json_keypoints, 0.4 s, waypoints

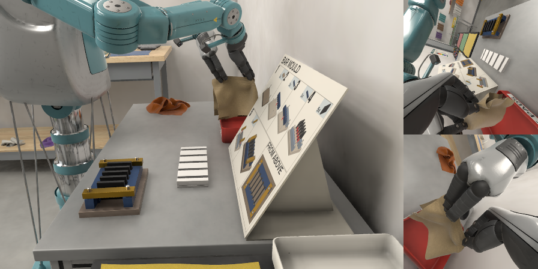R 602 -129 193, 47 0 -88, 0 100 0, 0, tips 15 39 125, 22 50 126, 5 47 123. L 522 -129 191, 47 1 -88, 0 100 1, 0, tips 15 -39 125, 21 -51 125, 6 -50 126. Base. Camera 457 -1157 383, 0 94 -34, 100 -1 -3
{"right": {"points": [545.9, -129.4, 298.5, 602.4, -139.3, 192.7, 602.4, -119.3, 192.7], "thumb": [15.4, 39.4, 124.5], "index": [21.8, 50.1, 125.6], "middle": [4.9, 47.1, 123.1]}, "left": {"points": [465.6, -129.7, 296.6, 521.8, -118.9, 190.6, 521.9, -138.9, 190.5], "thumb": [15.1, -38.6, 124.8], "index": [21.2, -50.8, 125.3], "middle": [5.6, -49.9, 125.7]}, "base": [0.0, 0.0, 0.000]}

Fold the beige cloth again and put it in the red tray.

{"right": {"points": [545.4, -129.6, 298.3, 602.0, -139.7, 192.5, 602.0, -119.3, 192.5], "thumb": [19.7, 72.0, 108.2], "index": [18.1, 26.6, 114.4], "middle": [5.0, 40.7, 119.4]}, "left": {"points": [464.0, -129.7, 296.6, 520.2, -118.8, 190.7, 520.3, -138.8, 190.6], "thumb": [18.9, -72.7, 107.2], "index": [18.6, -30.8, 114.4], "middle": [5.5, -37.5, 119.0]}, "base": [31.6, -12.2, -0.001]}
